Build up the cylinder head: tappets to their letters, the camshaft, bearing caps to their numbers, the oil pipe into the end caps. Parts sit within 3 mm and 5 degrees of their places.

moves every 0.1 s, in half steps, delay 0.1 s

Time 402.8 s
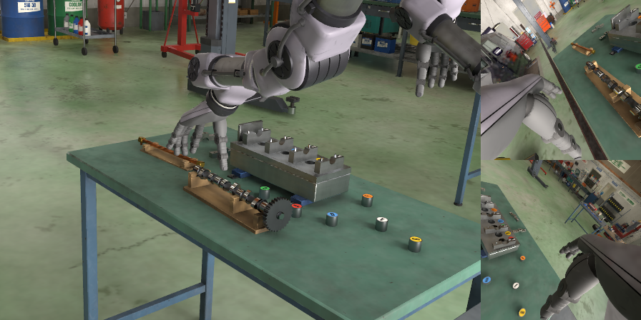C519 R600564566500600500538500592096t515488623i526605624m505606625r484606622l460602603e631553483 L488606555500600500567500426096t515512623i526395624m505394625r484394622l460398603e526533461

hold
Rm500498500
Rm500481499r501490501l500498501
Rm500456485r504458494l505476507
Rm500446462r505437467l511447495
Ri500499500m500460457r503451447l512441467
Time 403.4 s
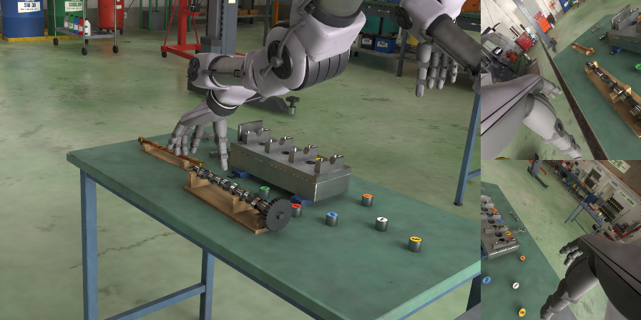C519 R600564566500600500538500592085t515488623i526605624m505571616r487575620l464586609e631553483 L488606555500600500567500426096t515512623i526395624m505394625r484394622l460398603e525533460

Rm500484470r501479455l507464454
Rm500496488l501491467
Ri500501500m500499494r500500493l499502486
Rm500500496l500501494
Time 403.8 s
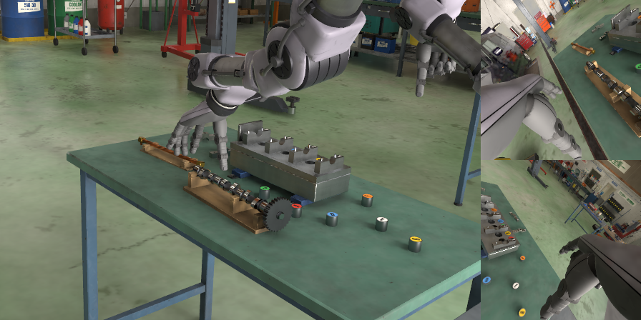C519 R600564566500600500538500592071t515488623i526604624m505544578r489540568l473537564e631553483 L488606555500600500567500426096t515512623i526395624m505394625r484394622l460398603e525533460

Rm500500497 L495480512
L488450533
L479424553
L476408564
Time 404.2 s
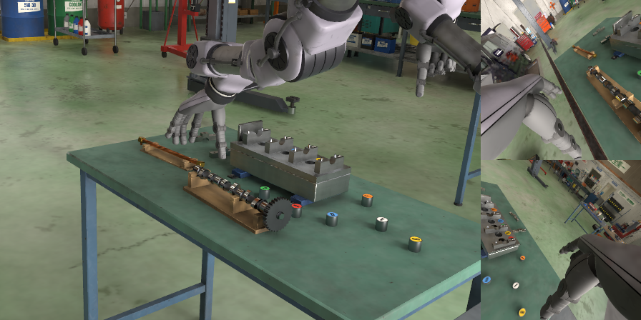C519 R600564566500600500538500592072t515488623i526605625m505543575r489540566l473538560e631553483 L487599559500600500567500426096t515512623i526395624m505394625r484394622l460398603e524530463

L476404564
L479418553
L483434543
L488452533
